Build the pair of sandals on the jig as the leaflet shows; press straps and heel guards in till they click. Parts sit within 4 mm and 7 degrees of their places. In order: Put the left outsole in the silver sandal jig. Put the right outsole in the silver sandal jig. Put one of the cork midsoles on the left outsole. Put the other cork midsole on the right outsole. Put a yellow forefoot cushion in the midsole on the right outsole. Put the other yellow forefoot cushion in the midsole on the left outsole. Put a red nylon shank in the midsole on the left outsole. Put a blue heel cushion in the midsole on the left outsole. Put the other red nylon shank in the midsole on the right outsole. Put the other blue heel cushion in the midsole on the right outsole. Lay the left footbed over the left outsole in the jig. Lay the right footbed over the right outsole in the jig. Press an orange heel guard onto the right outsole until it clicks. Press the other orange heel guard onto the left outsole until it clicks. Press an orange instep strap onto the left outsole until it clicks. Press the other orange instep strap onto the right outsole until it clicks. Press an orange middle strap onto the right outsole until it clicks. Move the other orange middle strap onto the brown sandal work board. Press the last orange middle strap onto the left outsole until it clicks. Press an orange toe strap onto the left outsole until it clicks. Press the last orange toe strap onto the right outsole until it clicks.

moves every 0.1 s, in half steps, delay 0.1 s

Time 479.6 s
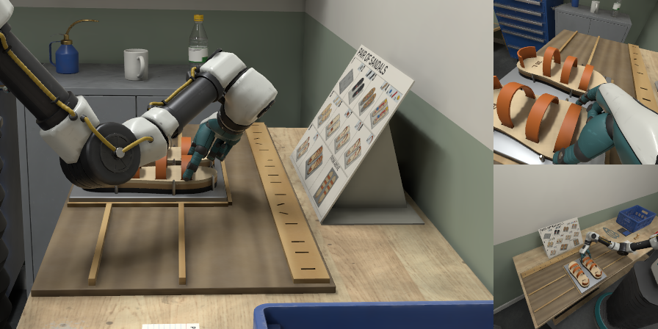C516 R478613629452588498493499600059t519496625i516594626m507545563r490543556l478542551e448586553

R479428470t499501500i500501500m500499502r500499501l500499501
R469418459t498500500i500502500m500499505r500499502
R463412447i500503500m500500506r500497504l500498505
R459412443t498499499i500502499m500500506r500498506l500499504
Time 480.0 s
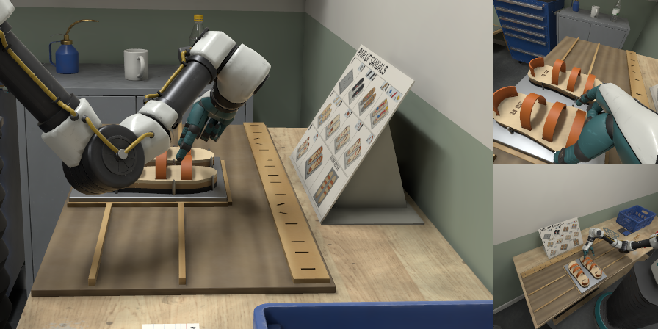C516 R475600622453588498494499600059t517497625i515596626m507544567r490542558l478541552e450586545

R458414440m500500505r500499504
R459420443m500499504r500500502l500500502
R465434452t499499500i500501500m500499503r500500502
R473450465l500500502
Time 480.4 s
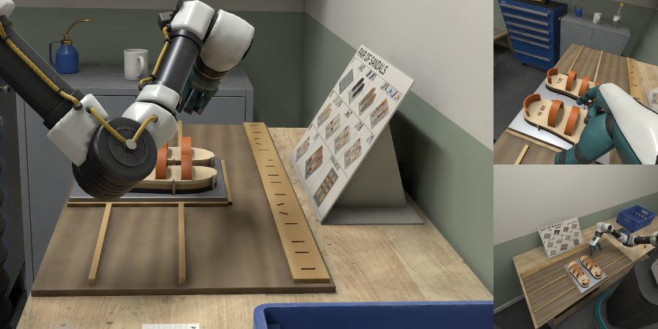C516 R467585611453588498494499600060t516496624i516597625m507544573r490540562l478540557e457580528

R482472482r500500502
Rr500500502l501500502
hold
R499498502
